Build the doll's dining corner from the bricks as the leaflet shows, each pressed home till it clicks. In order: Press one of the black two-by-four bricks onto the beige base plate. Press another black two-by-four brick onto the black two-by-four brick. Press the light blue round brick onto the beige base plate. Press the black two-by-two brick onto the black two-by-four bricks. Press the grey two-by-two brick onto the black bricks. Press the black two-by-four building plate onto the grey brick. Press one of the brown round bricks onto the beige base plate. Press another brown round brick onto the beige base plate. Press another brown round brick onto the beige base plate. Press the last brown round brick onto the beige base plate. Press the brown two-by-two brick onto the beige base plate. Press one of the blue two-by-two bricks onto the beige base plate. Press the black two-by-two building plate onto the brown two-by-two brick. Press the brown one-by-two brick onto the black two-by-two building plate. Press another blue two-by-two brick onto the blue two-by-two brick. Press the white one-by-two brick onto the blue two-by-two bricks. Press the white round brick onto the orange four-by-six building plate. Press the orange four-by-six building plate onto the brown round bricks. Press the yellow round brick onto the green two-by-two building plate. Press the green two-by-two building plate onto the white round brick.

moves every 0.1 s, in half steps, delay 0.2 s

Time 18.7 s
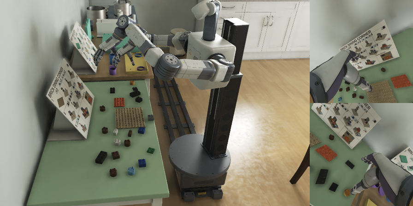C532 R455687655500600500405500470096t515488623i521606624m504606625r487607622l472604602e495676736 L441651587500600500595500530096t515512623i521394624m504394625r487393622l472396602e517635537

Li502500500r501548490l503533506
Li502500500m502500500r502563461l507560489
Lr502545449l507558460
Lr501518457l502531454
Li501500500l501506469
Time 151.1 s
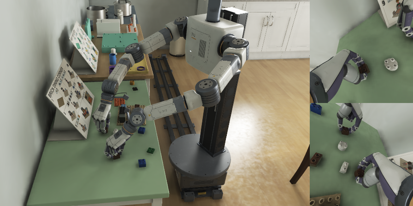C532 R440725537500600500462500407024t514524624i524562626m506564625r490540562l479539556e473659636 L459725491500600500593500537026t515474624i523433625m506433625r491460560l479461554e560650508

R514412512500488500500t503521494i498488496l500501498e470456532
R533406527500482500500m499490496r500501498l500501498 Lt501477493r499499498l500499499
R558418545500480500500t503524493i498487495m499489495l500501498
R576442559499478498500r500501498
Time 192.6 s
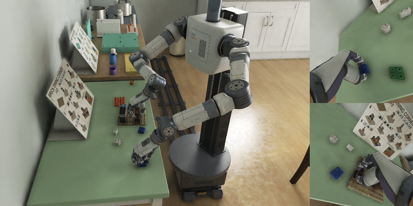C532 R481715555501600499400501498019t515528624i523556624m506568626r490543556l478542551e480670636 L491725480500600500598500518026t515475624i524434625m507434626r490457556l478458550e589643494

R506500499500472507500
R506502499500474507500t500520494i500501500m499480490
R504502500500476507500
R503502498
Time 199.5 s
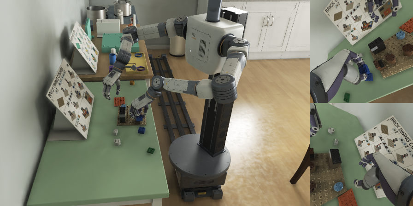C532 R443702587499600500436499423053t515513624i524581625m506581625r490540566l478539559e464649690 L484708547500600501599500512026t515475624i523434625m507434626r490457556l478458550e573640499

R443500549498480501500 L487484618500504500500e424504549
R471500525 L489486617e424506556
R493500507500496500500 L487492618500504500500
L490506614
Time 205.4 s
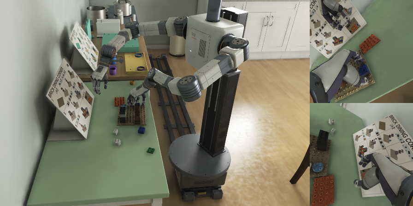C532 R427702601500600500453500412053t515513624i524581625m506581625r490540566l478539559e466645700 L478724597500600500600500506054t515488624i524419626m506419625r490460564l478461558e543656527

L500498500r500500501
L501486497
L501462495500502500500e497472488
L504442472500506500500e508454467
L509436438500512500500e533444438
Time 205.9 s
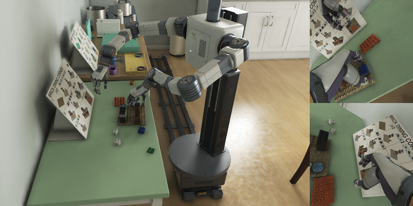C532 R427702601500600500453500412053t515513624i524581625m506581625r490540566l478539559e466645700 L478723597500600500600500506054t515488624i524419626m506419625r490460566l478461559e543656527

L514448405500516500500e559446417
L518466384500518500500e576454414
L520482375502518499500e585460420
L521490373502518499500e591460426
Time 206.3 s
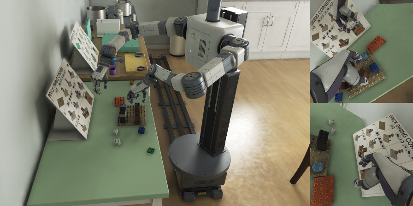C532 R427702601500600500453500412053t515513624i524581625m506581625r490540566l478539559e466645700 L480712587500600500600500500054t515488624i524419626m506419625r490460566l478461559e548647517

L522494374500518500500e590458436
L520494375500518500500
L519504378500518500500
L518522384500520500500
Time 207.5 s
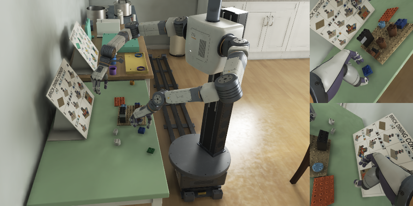C532 R427702601500600500453500412053t515513624i524581625m506581625r490540566l478539559e466645700 L488719539500600500597500474054t515488624i524419626m506419625r490460566l478461559e578638497

L501516502t500495500i500505500m500505500e497504502
L504530502e495510503
L503536501t500495500i500505500
L500528500t500496500i500505500m500505500
L500518500t500496500i500505500
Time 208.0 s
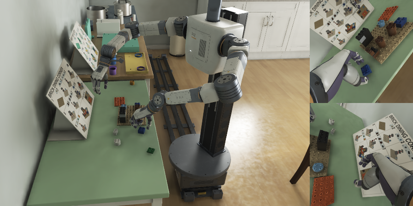C532 R427702601500600500453500412053t515513624i524581625m506581625r490540566l478539559e466645700 L488722540500600500597500474047t515484624i524423626m506423625r490460566l478461559e577639497

Lt500496500i500505500m500504500
Lt500496500i500506500m500504500
Lt500496500i500506500m500504500
Lt500496500i500506500m500504500
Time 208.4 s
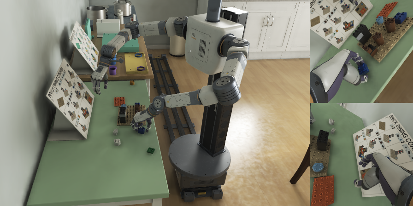C532 R427702601500600500453500412053t515513624i524581625m506581625r490540566l478539559e466645700 L488726540500600500597500474037t515480624i524428626m506428625r490460566l478461559e577641498

Lt500496500i500506500m500504500
Lt500501500i500501500m500504500
Lt500498499i500503499m501500500
Lt501488498i499506498m500503499r500500499l500500499
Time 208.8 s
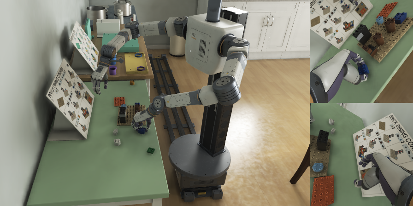C532 R427702601500600500453500412053t515513624i524581625m506581625r490540566l478539559e466645700 L488725540500600500597500474030t515477625i524434626m506432625r490460566l478461559e577641498

Lt502478495i499510497m500507497r500500497l501500497
Lt502473492i498513496m499510496
Lt502475493m499511496r500500497
Li498514496m499512496r500500497l501499497
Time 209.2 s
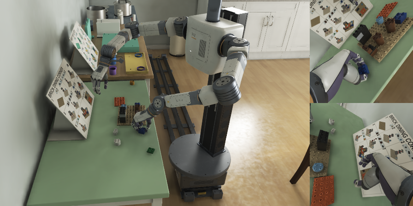C532 R427702601500600500453500412053t515513624i524581625m506581625r490540566l478539559e466645700 L488725540500600500597500474027t515476624i524435626m506433625r490460565l479461558e577641498

Lt503475493
Lt503475492m500511496r500500497
L500488500r500500497l500500498
L500468500
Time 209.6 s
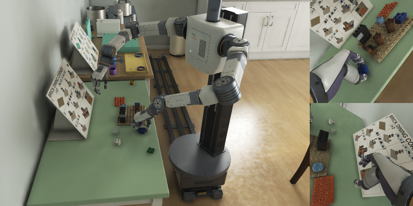C532 R427702601500600500453500412053t515513624i524581625m506581625r490540566l478539559e466645700 L488725540500600500597500474026t514476624i524435626m506434625r490460562l479460555e577641498

L499438505500494500500r500499497l500500498
L496414516500488500500
L491410543500482500500e489470502
L486432574499480498500t504475492r499499499l500499499e463484513
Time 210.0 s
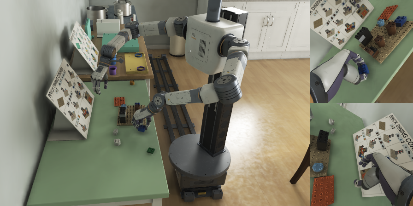C532 R427702601500600500453500412053t515513624i524581625m506581625r490540566l478539559e466645700 L488720540500600500597500475026t515475624i524435626m507433625r491460558l479460553e578638497

L481462600500480500500e438504526
L480490613500480500500e424524537
L481502615500480500500r500499499l500499499e418528545
L482508616500480500500e414530555
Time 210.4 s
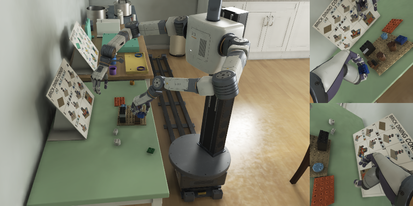C532 R427702601500600500453500412053t515513624i524581625m506581625r490540566l478539559e466644699 L486706552500600500599500487026t516475624i524435626m507434625r490458557l479459551e573635499

L482508616500480500500
L480510617502480499500
L481516615502480499500
L479524609500480500500e424536586
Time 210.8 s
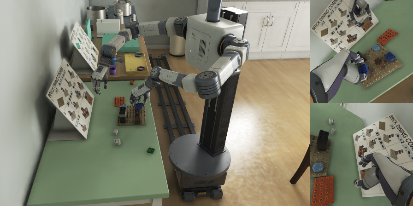C532 R427702601500600500453500412053t515513624i524581625m506581625r490540566l478539559e466645700 L482707574500600500600500501026t516475624i524435626m507434625r490458556l478458551e557641509

L486536588500484500500
L491544555
L497538523
hold
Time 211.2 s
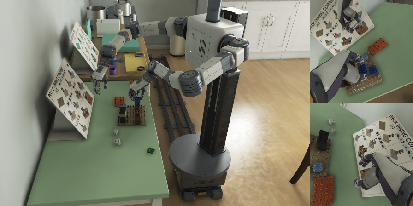C532 R427702601500600500453500412053t515513624i524581625m506581625r490540566l478539559e466645700 L479712595500600501599499513026t516475624i524435626m507434625r490458556l478458551e542648524

L500506500
hold
hold
hold
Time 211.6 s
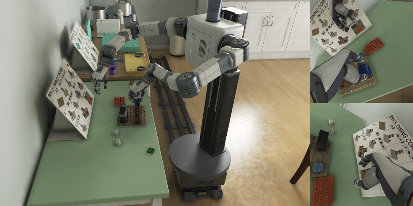C532 R427702601500600500453500412053t515513624i524581625m506581625r490540566l478539559e466645700 L478716598500600501599500515026t516475624i524435626m507434625r490458556l478458551e541652528

hold
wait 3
L502502499499502503500
L503504498499504503500
L503506498499504503500
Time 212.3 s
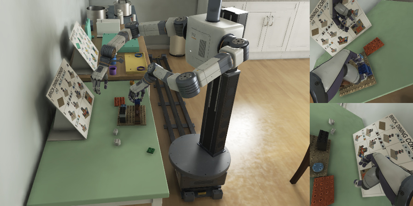C532 R427702601500600500453500412053t515513624i524581625m506581625r490540566l478539559e466645700 L478717598500600501599500514026t516475624i524435626m507434625r490458556l478458551e541652528

L500506500
L501508502500502500500
L499508503
L500512500
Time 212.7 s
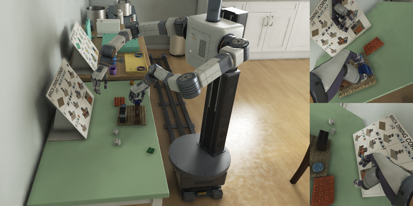C532 R427702601500600500453500412053t515513624i524581625m506581625r490540566l478539559e466645700 L479718597499600500599501512026t516475624i524435626m507434625r490458556l478458551e542652527

L500516500
L500522500
L500526500
L499524498
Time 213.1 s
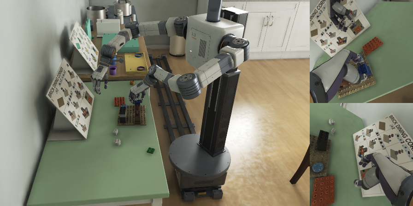C532 R427702601500600500453500412053t515513624i524581625m506581625r490540566l478539559e466645700 L479719598498600501599501512026t516475624i524435626m507434625r490458556l478458551e542653527

L502520499
L502512499t502475493r500499500
L502506499e497494499
L502502499
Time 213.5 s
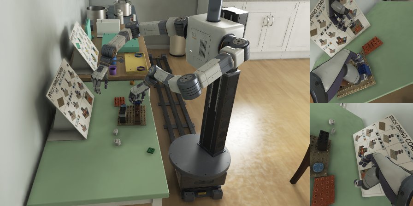C532 R428702601500600500453500412053t515513624i524581625m506581625r490540566l478539559e466645700 L478720598498600501599502512026t515476624i524436626m506434624r490458556l478458551e542654527

L502498499
hold
hold
hold
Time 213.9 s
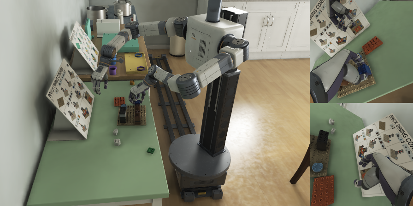C532 R427702601500600500453500412053t515513624i524581625m506581625r490540566l478539559e466645700 L479719598499600501599501512026t515476624i524435626m506434625r490457556l478458550e541653527

Lt501487497i499507498m500505498
Lt500500499i500501500m500501500
Lt500502500i500498500m500498500
Lt500504500i500496500m500496500
Lt500509500i500486499m500489500r500501502l500501501
Lt500512500i500484500m500487501r500503504l501502505
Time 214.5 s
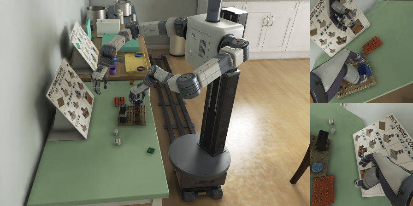C532 R427702601500600500453500412053t515513624i524581625m506581625r490540566l478539559e466645700 L479719597499600501599501512031t515479624i524434626m507433625r490457556l478458550e542653527

Lt500507500i499489500r500501505l500501504
Lt500502500m500495500r500501503l501502504
Lr500500502l500501504
Lr500500502l501501504
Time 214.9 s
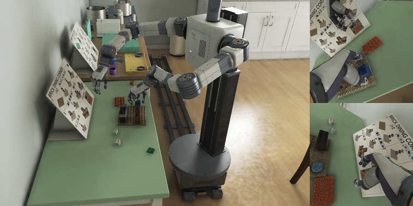C532 R427702601500600500453500412053t515513624i524581625m506581625r490540566l478539559e466645700 L479719597499600501599501512054t515489624i524419626m507420626r490459560l478460554e542653527

Lr500500502l500499503
Lr500500502l500500502
Lr500500502l500500501
Lr500500502
R503494493 L499490494
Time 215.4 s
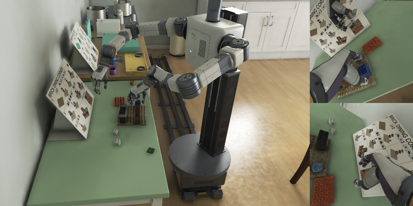C532 R427702601500600500453500412053t515513624i524581625m506581625r490540566l478539559e466645700 L479719597499600501599501512054t515488624i523419626m507419625r490459563l479461559e542653527

R507480481 L501474483r500501502
R518478456500496500500 L503462456
R530492426500492500500 L510462424
R538512402500488500500e481512423 L513470394e559462427
R542522392500486500500e483514410 L514480381e569464425
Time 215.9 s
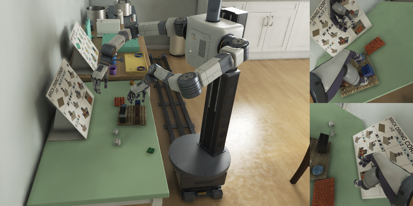C532 R429699597500600500453500412053t515513624i524581625m506581625r490540566l478539559e466645697 L479715594499600500599501512054t515488624i523419626m507419625r490460566l478461559e543650524

R542526392500486500500 L513484380e574464429
R543528394500486500500 L514486381e575470438
R543528394500486500500 L514484384e577466442
R545528393500486500500 L514484381499502498500
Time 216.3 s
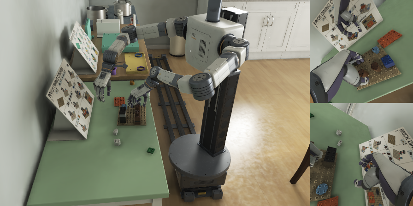C532 R436703578500600500461500408053t515513624i524581625m506581625r490540566l478539559e462647681 L481711573499600501599501512054t515488624i523419626m507419625r490460566l478461559e555644510

R544528391500486500500 L513484380
R543528394498486501500 L513484380
R541530395498486501500 L513486382
R539534399498486501500e531514397 L514484384e563470473
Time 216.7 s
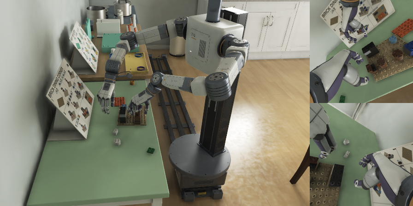C532 R445708558501600500470501405053t515513624i524581625m506581625r490540566l478539559e463652662 L484708550499600500599501511054t515488624i523419626m507419625r490460566l478461559e570638500

R535538415500490500500 L514484381
R522542444501494502500 L514484381
R513536471 L513486387
L511488399
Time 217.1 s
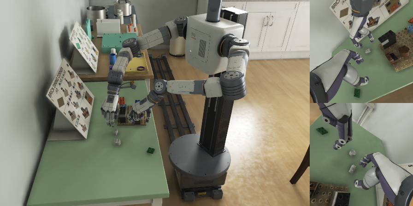C532 R452714538501600500479500402053t515513624i524581625m506581625r490540566l478539559e469655643 L487705528500600500599500511054t515488624i523419626m507419625r490460566l478461559e583633495

L506492426
L505496462
L501498490
hold
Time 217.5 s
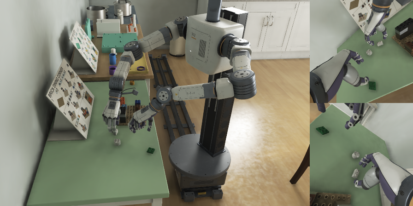C532 R454719535500600501480501402053t515513624i524581625m506581625r490540566l478539559e471657638 L489702508500600500599500511054t515488624i523419626m507419625r490460566l478461559e591631493

hold
R500516500t500505500i500495500m500496500
R500530500
R500538500t500505500i500495500m500496500
R500530500t500504500i500495500m500496500
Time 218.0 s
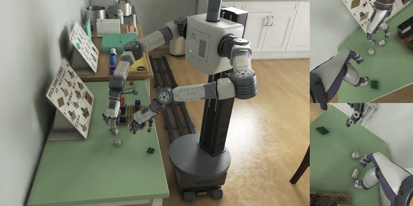C532 R454719535500600500479500402051t515514624i524580625m506580625r490540566l478539559e471657638 L489702507499600500599500511054t515488624i523419626m507419625r490460566l478461559e591630493

R500518500t500504500i500495500m500496500
Ri500495500m500496500
Rt500504500i500495500m500496500
Rt500504500i500495500m500496500
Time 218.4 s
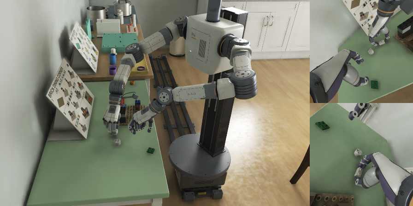C532 R454725535500600500479500402039t515519624i524573625m506574625r490540566l478539559e473660637 L489702507500600500599500511054t515488624i523419626m507419625r490460566l478461559e591630493

Ri500495500m500496500
Rt500504500i500495500m500496500
Rt500499500i499500500m500496501
Rm500496501
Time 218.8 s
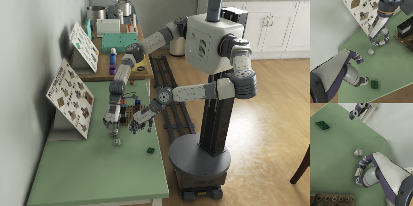C532 R454725535500600500479500402030t515523624i524568625m506569625r490540566l478539559e473660637 L489702507500600500599500511054t515488624i523419626m507419625r490460566l478461559e591630493

Rt500506499i499496499m500499499
Rt501517496i499492498m500496497r500500498l501500498
Rt501520495i499490498m500495497r500500497
Rm500493498l501501497
